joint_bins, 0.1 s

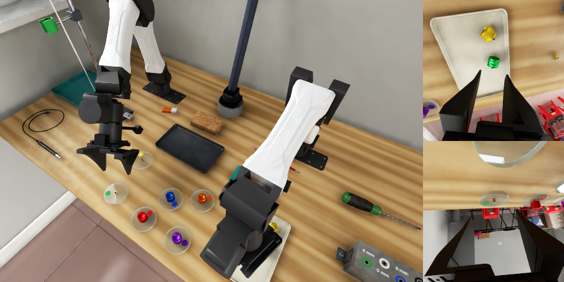R joints 24 11 114 11 91 0, 464 -126 61, 63 26 -73, -39 92 -1, 75. L joints 3 31 77 75 101 -15, 416 325 78, -3 19 -98, 32 93 18, 42. Camera 618 311 634, -53 -35 -77, -54 84 -1

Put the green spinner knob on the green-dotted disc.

128 132 128 125 128 128 254 128 128 128 128 128 128 143
